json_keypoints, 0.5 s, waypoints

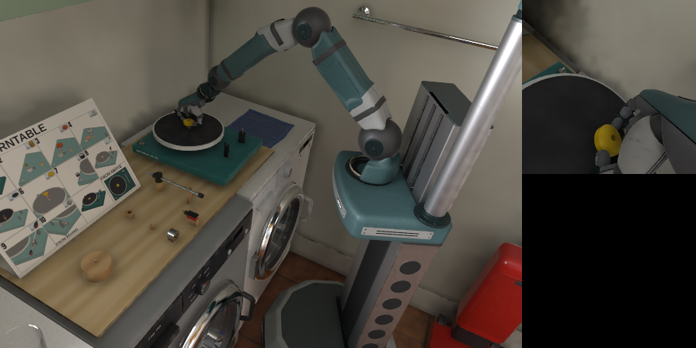R 618 -317 960, 0 0 -100, 86 -51 0, 19, tips 17 23 106, 17 71 107, 6 45 63. Base. Camera 427 886 1678, -5 -80 -60, -100 0 9
{"arm": {"points": [618.0, -317.0, 1079.6, 601.0, -306.7, 959.6, 634.8, -327.0, 959.6], "thumb": [16.7, 23.3, 106.2], "index": [16.8, 71.0, 107.1], "middle": [6.0, 44.6, 62.8]}, "base": [0.0, 0.0, 0.000]}

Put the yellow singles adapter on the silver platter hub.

{"arm": {"points": [617.9, -317.1, 1065.2, 607.2, -310.4, 945.2, 628.2, -322.9, 945.2], "thumb": [17.2, 30.9, 103.8], "index": [17.9, 63.0, 104.6], "middle": [6.0, 44.6, 62.7]}}
